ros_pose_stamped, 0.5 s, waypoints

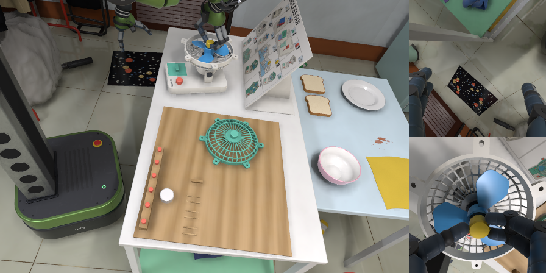R 627 -68 964, 2 -4 -100, 48 -87 4, 21, tips 0 -20 129, 12 18 130, -12 19 131. L 420 307 749, 37 11 -92, -89 -25 -39, 126, tips 0 75 145, 12 -74 147, -12 -74 147. Base. Camera 258 -885 1578, 28 55 -79, 94 -32 11
right_pose: {position: {x: 0.6267, y: -0.0678, z: 0.9636}, orientation: {x: 0.968, y: 0.249, z: 0.007, w: 0.020}}
right_gripper: {position: 0.0211}
right_thumb: {thumb_x: 0.0000, thumb_y: -0.0198, thumb_z: 0.1294}
right_index: {index_x: 0.0115, index_y: 0.0179, index_z: 0.1304}
right_middle: {middle_x: -0.0115, middle_y: 0.0189, middle_z: 0.1307}
left_pose: {position: {x: 0.4198, y: 0.3074, z: 0.7493}, orientation: {x: -0.781, y: 0.593, z: -0.118, w: 0.157}}
left_gripper: {position: 0.1261}
left_thumb: {thumb_x: 0.0000, thumb_y: 0.0751, thumb_z: 0.1455}
left_index: {index_x: 0.0115, index_y: -0.0740, index_z: 0.1466}
left_middle: {middle_x: -0.0115, middle_y: -0.0740, middle_z: 0.1466}
base: {forward: 0.0000, left: 0.0000, turn_left: 0.000}

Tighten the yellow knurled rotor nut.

right_pose: {position: {x: 0.6270, y: -0.0690, z: 0.9636}, orientation: {x: 0.940, y: -0.340, z: -0.010, w: 0.018}}
right_gripper: {position: 0.0054}
right_thumb: {thumb_x: 0.0000, thumb_y: -0.0176, thumb_z: 0.1284}
right_index: {index_x: 0.0115, index_y: 0.0167, index_z: 0.1301}
right_middle: {middle_x: -0.0115, middle_y: 0.0164, middle_z: 0.1296}
left_pose: {position: {x: 0.4198, y: 0.3072, z: 0.7494}, orientation: {x: -0.781, y: 0.593, z: -0.117, w: 0.158}}
left_index: {index_x: 0.0115, index_y: -0.0741, index_z: 0.1465}
left_middle: {middle_x: -0.0115, middle_y: -0.0741, middle_z: 0.1465}
base: {forward: 0.0000, left: -0.0001, turn_left: 0.000}
